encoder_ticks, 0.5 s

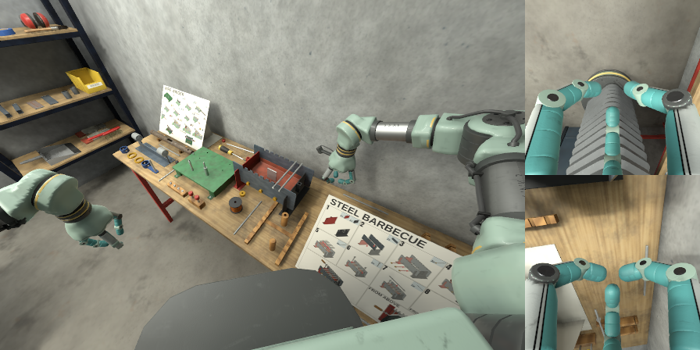R joints 98 49 -120 86 -112 81 -86, 539 -382 987, 3 -10 -99, 16 -98 10, 17, tips 0 -16 133, 14 8 133, -15 8 132. L joints 69 70 -80 110 -131 100 -4, 420 394 987, 0 0 -100, 97 -24 0, 32, tips 0 24 146, 20 -12 146, -21 -12 147. Torso joints 486. Base. Camera 106 -12 1523, 68 -11 -72, -16 -99 0
3160,2611,685,3027,775,2965,1071,17,0,-16,133,14,8,133,-15,8,132,2837,2843,1136,3305,555,3187,1999,32,0,24,146,20,-12,146,-21,-12,147,486,0,0,2048

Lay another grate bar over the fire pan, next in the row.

3158,2762,631,3026,759,2832,619,18,0,-16,133,15,8,132,-15,8,132,2837,2842,1136,3304,555,3187,1999,32,0,25,146,21,-13,146,-21,-12,147,486,0,0,2048
